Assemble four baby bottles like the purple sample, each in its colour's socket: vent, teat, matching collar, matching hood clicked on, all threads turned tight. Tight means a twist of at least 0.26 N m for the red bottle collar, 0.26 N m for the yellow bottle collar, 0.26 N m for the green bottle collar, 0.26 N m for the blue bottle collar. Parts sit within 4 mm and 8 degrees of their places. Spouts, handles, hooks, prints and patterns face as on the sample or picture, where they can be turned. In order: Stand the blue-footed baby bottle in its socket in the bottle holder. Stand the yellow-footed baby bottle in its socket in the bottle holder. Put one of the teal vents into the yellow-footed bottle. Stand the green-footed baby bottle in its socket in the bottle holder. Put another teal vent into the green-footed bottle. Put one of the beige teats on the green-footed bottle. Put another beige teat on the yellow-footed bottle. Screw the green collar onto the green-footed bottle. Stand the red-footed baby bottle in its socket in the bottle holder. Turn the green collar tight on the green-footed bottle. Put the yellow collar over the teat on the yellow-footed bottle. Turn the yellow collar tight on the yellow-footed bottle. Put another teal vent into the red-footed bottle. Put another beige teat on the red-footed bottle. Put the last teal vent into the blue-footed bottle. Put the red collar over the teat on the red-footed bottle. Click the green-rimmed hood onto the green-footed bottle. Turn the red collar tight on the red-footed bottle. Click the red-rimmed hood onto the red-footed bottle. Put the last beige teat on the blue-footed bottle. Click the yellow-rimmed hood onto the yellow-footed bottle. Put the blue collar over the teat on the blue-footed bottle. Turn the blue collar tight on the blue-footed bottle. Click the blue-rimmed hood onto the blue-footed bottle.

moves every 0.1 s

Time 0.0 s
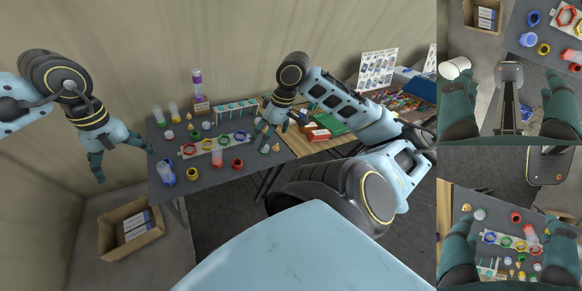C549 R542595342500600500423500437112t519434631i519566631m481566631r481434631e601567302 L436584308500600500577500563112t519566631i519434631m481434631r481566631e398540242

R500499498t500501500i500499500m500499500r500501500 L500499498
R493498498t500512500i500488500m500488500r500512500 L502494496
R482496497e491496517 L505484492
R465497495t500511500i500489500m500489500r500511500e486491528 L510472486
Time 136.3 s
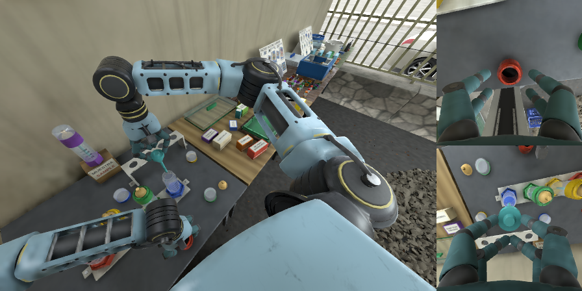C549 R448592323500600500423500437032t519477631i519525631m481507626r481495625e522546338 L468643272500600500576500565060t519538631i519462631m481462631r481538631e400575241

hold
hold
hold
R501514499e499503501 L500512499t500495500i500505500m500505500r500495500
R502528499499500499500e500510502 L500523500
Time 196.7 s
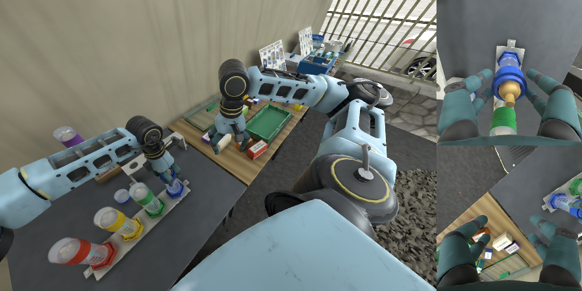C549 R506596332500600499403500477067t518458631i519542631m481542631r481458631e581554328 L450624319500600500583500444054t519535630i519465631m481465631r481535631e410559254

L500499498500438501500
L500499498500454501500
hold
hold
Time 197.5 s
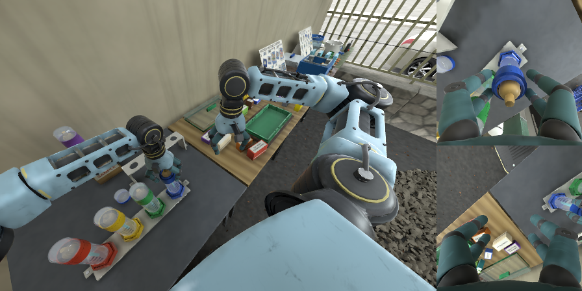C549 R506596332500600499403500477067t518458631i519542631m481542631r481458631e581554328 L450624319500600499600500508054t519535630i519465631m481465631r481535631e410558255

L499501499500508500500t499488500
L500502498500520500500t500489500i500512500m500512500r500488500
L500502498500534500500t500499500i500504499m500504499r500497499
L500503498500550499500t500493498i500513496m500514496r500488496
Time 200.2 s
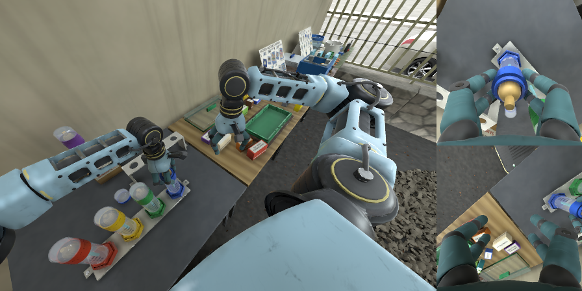C549 R506596332500600500403500477067t518458631i519542631m481542631r481458631e581554328 L450625320500600500509500400038t520527630i519473631m481474630r481527631e410559255

L500501499500518500500t499515500i500485500m500485500r500514500
L500491499500522500500t499513500m500484500
L500481498500523500500t499508500i500491500m500489500r500509500
L500467498500522500500t499502500m500496500
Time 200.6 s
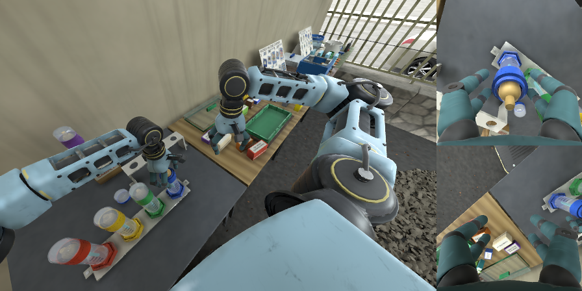C549 R506596332500600499403500477067t518458631i519542631m481542631r481458631e581554328 L450624319500600500488500401065t519541630i519460631m481459631r481540631e410559254

L498455498500519500500t499500501
L486449497500509500500
L471450495500499500500
L452461493500490500500
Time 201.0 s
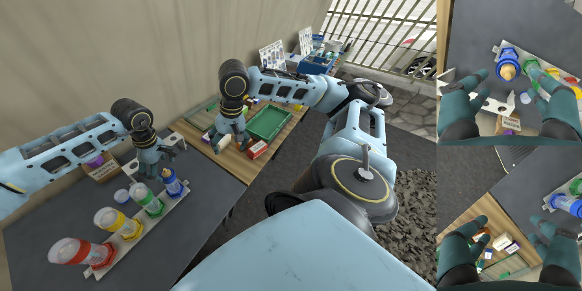C549 R506596332500600499403500477067t518458631i519542631m481542631r481458631e580554328 L447609319500600500474500403066t518541631i519459631m481459631r481541631e408552253

L438475491500485500500
L430492490500483500500
L427505489500482500500
L429517489500482500500
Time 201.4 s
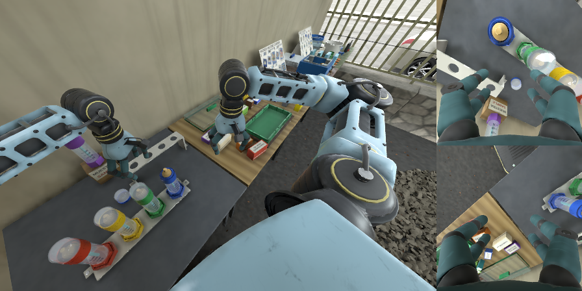C549 R506596332500600499403500477067t518458631i519542631m481542631r481458631e581554328 L426604317501600501491501400066t518541631i519459631m481459631r481541631e399550245

L432528490500482501500
L438539491500482501500
L445549492500482501500
L454557493500482501500
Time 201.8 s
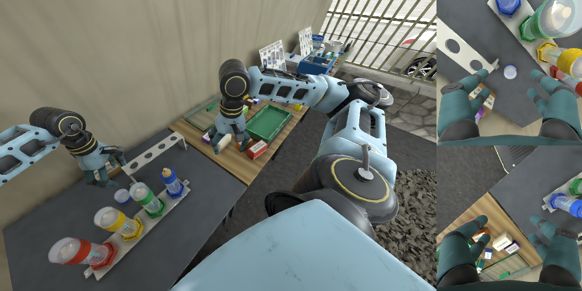C549 R506596332500600499403500477067t518458631i519542631m481542631r481458631e581554328 L406615314500600500511500401066t518541631i519459631m481459631r481541631e394555238

L464563494500482500500
L475563495500482501500
L484559496500483501500
L492546497500486501500
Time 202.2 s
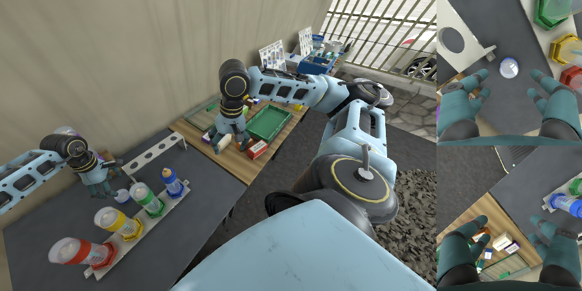C549 R506596332500600499403500477067t518458631i519542631m481542631r481458631e581554328 L397632313500600500528499404066t518541631i519459631m481459631r481541631e394564238

L497532498501490500500
L500518499
hold
hold
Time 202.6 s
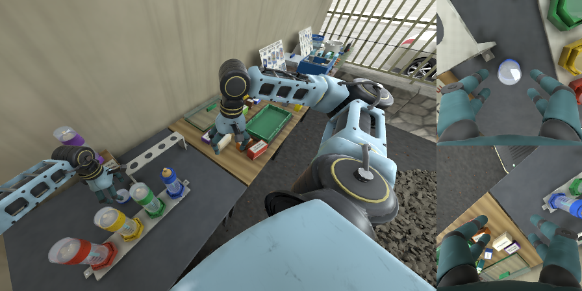C549 R506596332500600499403500477067t518458631i519542631m481542631r481458631e581554328 L395643313500600500538500408066t518541631i519459631m481459631r481541631e395568238

hold
hold
L500512498500499500500t500495500i500506500m500506500r500494500
L499523498
L499529498t500495500
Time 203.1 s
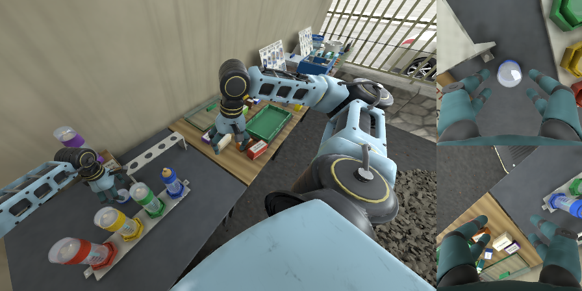C549 R506596332500600499403500477067t518458631i519542631m481542631r481458631e581554328 L395646313500600500539500408059t518538631i519463631m481462631r481537631e396570239

L499527499t500495500i500505500m500505500r500495500
L500520498500500501500t500497500i500504500m500504500r500496500
L500514498t500492499i500513499m500513499r500487499
Lt500497500i500505500m500505500r500495500
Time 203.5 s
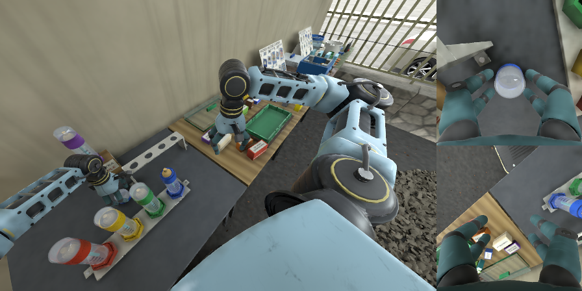C549 R506596332500600499403500477067t518458631i519542631m481542631r481458631e581554328 L395653313500600500539500408050t518533631i519467631m481466631r481533631e398573240

Lt501500500i500499500m500500501r500501500
Lt500502501m500496501r500505501
Lt500502500
hold
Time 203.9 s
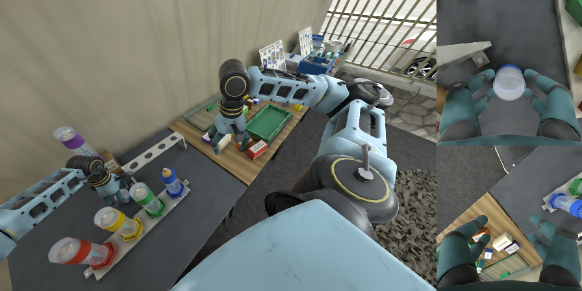C549 R506596332500600499403500477067t518458631i519542631m481542631r481458631e581554328 L395654313500600500539500408048t519532631i519468631m481468631r481532631e398574240

hold
Lt500488500i500511501m500511500r500488500
Lt500496500i500506500m500507499r500493499
Lt500497500i500503500m500504500r500496500
Lt500497499i500504499m500505499r500495499
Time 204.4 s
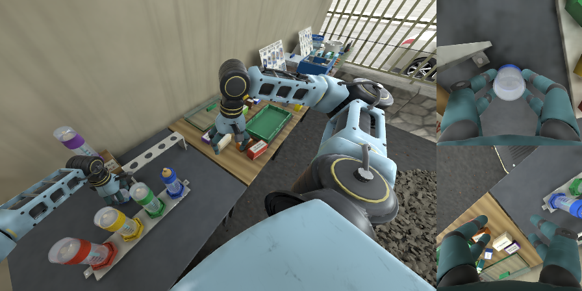C549 R506596332500600499403500477067t518458631i519542631m481542631r481458631e581554328 L395654313500600500539500408039t519528631i519473631m481473631r481527631e398574240

Lt500489497i500514496m500515496r500485496
Lt500485496i500520494m500521494r500479494
L500498499
L500494499m500520494r500481494
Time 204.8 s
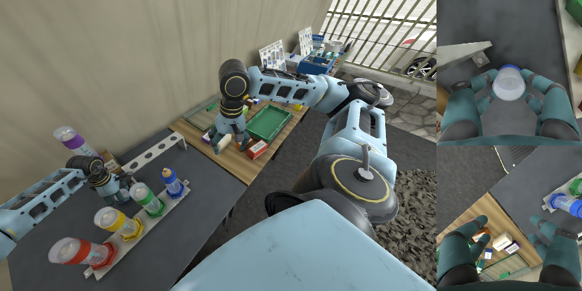C549 R506596332500600499403500477067t518458631i519542631m481542631r481458631e581554328 L395654313500600500539500408033t519524630i519475631m481475631r481524631e398574240

L501486499500497500500i500519494m500520493
L501475499500491500500i500520494m500521493r500480493
L503462499500485500500
L506447499500481500500t499487496i500521493m500522493r500479493
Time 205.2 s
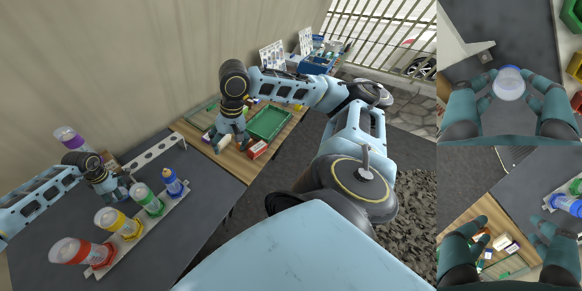C549 R506596332500600499403500477067t518458631i519542631m481542631r481458631e581554328 L395648313500600500546500411033t519524630i519475631m481475631r481524631e396571239

L513438500500478500500t499486496i500522492m500523492r500478492
L521434501500477500500t500484495i500524491m500526490r500475490
L530435502500477500500t500484495i500525491
L537439502500477500500e501469505
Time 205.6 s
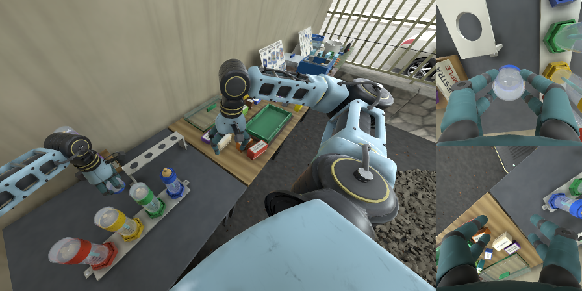C549 R506596332500600499403500477067t518458631i519542631m481542631r481458631e581554328 L401628314499600500566501425032t519524630i519476631m481475631r481524631e394562238

L544443503500477499500m500526490e506472510
L550449504500477499500
L556455505500477499500
L561462505500477500500
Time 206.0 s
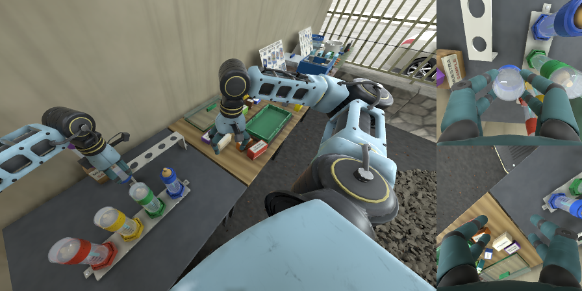C549 R506596332500600499403500477067t518458631i519542631m481542631r481458631e581554328 L415611315500600501583501444032t519524630i519476631m481475631r481524631e396553241

L564469506499477500500
L567474506499476500500
L566482506500476499500
L561489505500476499500
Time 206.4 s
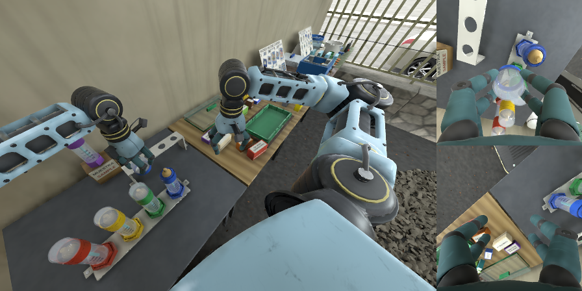C549 R506596332500600499403500477067t518458631i519542631m481542631r481458631e581554328 L436602318499600500594501467032t519524630i519476631m481475631r481524631e403549249

L550497503501479499500
L535503502501484500500
L520505501501490500500
L509504500
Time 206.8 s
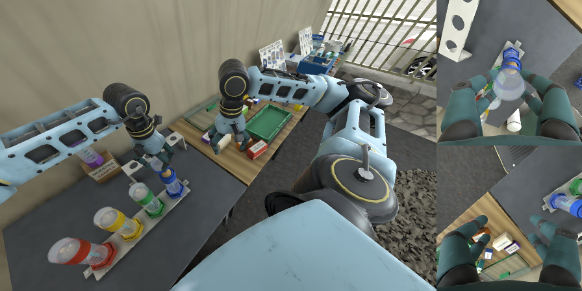C549 R506596332500600499403500477067t518458631i519542631m481542631r481458631e580554328 L449602319499600500599501485032t519524630i519476631m481475631r481524631e409548254

L504502499500498499500
hold
hold
hold
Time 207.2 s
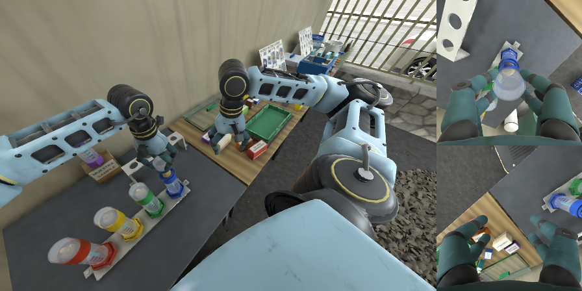C549 R506596332500600499403500477067t518458631i519542631m481542631r481458631e581554328 L451603319500600500599500488032t519524630i519476631m481475631r481524631e410549254

L499509498
L498518498
L498525498
L498526498
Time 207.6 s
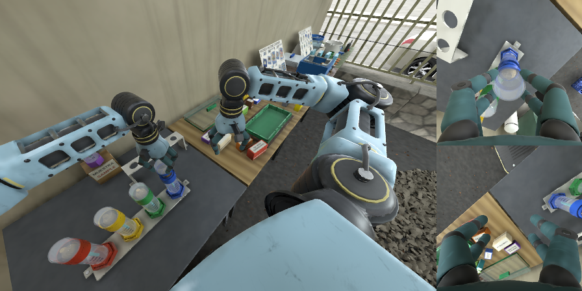C549 R506596332500600499403500477067t518458631i519542631m481542631r481458631e581554328 L450608319500600500599500488032t519524630i519476631m481475631r481524631e410551254

L499522499
L500518498
L500514498
L500513498
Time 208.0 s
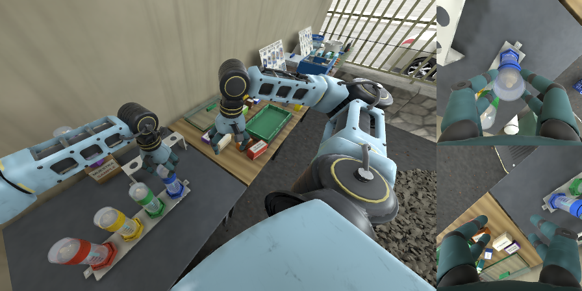C549 R506596332500600499403500477067t518458631i519542631m481542631r481458631e581554328 L450614319500600500599500488032t519524630i519476631m481475631r481524631e410554254

L500512499
L499513499
L499514499
L499512499
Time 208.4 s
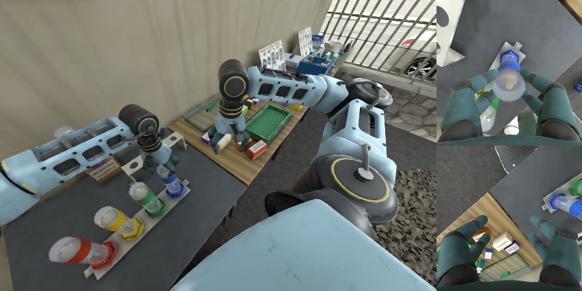C548 R505596332500600500403500477067t518458631i519542631m481542631r481458631e580554329 L450615320500600501599500488032t519524630i519476631m481475630r481524630e409554255

L499506498
L499502498
L499501498
hold
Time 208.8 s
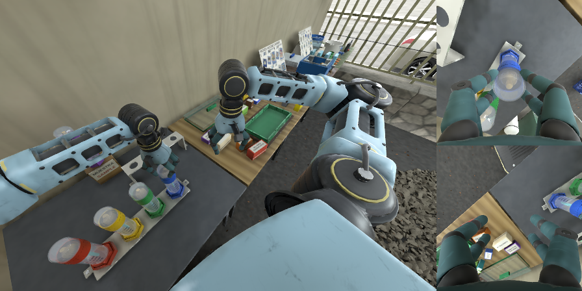C549 R505596332500600499403500477067t518458631i519542631m481542631r481458631e580554328 L450615320500600500599500488032t519524630i519476631m481475630r481524630e410554254

hold
hold
L500503498500501500500t500492498i500513496m500513496r500487496
L500504498500504500500t500501500i500501500m500501500r500501500
L500505498500511500500t500502500i500498500m500498500r500502500
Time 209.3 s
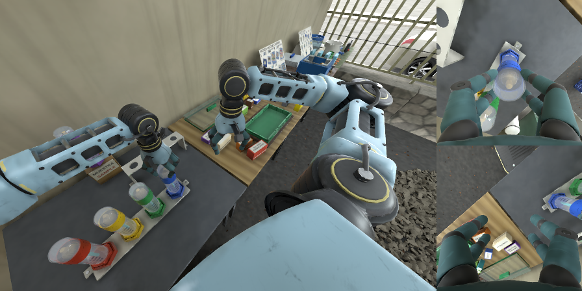C549 R505596332500600499403500477067t518458631i519542631m481542631r481458631e580554328 L450615319500600500599500486035t520525630i519474631m481474631r481526630e409554254

L499505498500517500500t500504500i500496500m500496500r500504500
L499501498499522500500t499510500i500490500m500490500r500510500
L499492499500523500500t499518500i500482500m500482500r500518500
L500477499500522500500t499514500i500487500m500486500r500513500
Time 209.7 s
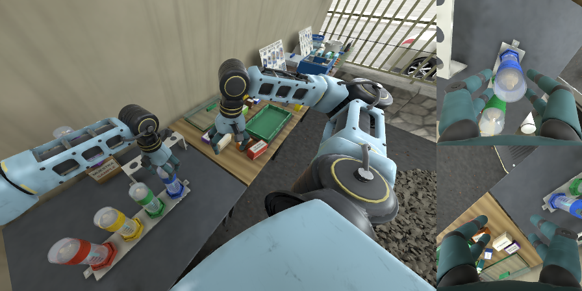C549 R506596332500600499403500477067t518458631i519542631m481542631r481458631e581554328 L450615319500600500594500467054t519535630i519465631m481465631r481534631e410554254

L500465497500520500500t499507500m500493500r500508500
L495460490500514500500i500498500
L489460482
L482464473
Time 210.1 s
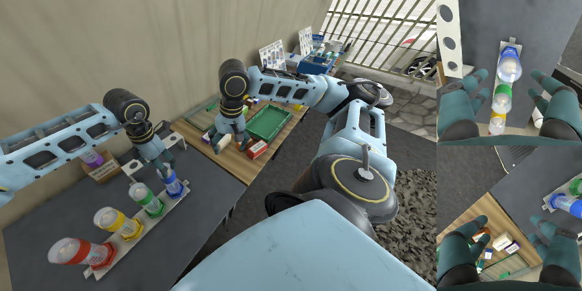C549 R506596332500600499403500477067t518458631i519542631m481542631r481458631e580554328 L448603316500600500587500450068t518542630i519458631m481458631r481542631e407549252

L477469467
L476476465
L478483467
L483492474
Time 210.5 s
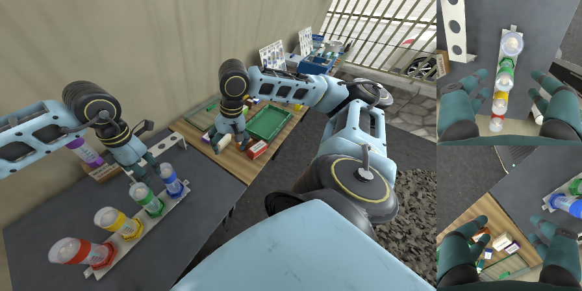C549 R506596332500600499403500477067t518458631i519542631m481542631r481458631e581554328 L441595307500600501587500450068t518542630i519458631m481458631r481542631e399546244

L489499482
L494502490
hold
hold
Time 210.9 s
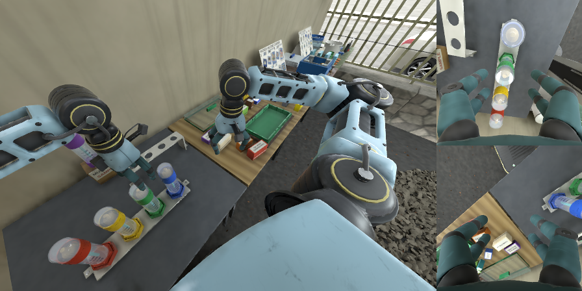C549 R506596332500600499403500477067t518458631i519542631m481542631r481458631e581554328 L439595304500600500587500450068t518542630i519458631m481458631r481542631e396546240

hold
hold
hold
hold
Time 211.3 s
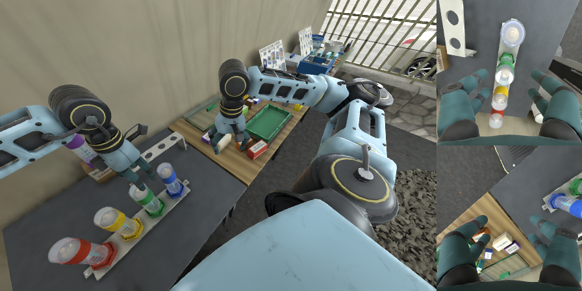C549 R506596332500600499403500477067t518458631i519542631m481542631r481458631e581554328 L439595303500600500587500450068t518542630i519458631m481458631r481542631e396546240

hold
hold
hold
hold
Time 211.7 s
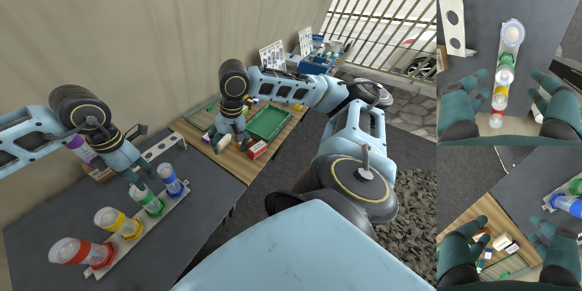C549 R506596332500600499403500477067t518458631i519542631m481542631r481458631e581554328 L439595303500600500587500450068t518542630i519458631m481458631r481542631e396546240

done
